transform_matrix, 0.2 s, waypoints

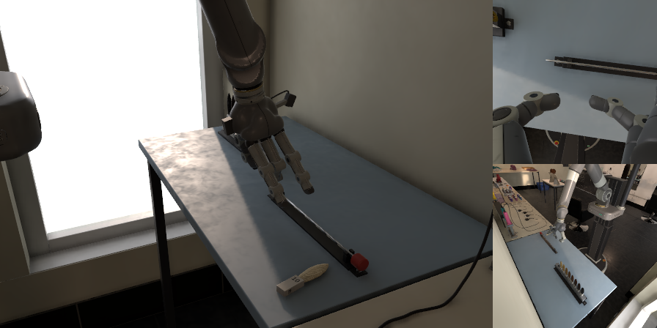R 575 -29 97, 20 7 -98, 0 -100 -7, 43, tips 0 -34 158, 30 125 156, 0 32 160, -30 125 157. Camera 129 -786 500, 43 81 -40, 88 -48 -2
matrix: 0.979 0.003 0.204 0.575 -0.012 -0.997 0.073 -0.029 0.204 -0.074 -0.976 0.097; gripper: 0.043; thumb: 0.000 -0.034 0.158; index: 0.030 0.125 0.156; middle: 0.000 0.032 0.160; ring: -0.030 0.125 0.157

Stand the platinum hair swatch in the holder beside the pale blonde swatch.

matrix: 0.998 0.021 0.055 0.560 0.019 -0.999 0.033 -0.077 0.055 -0.032 -0.998 0.093
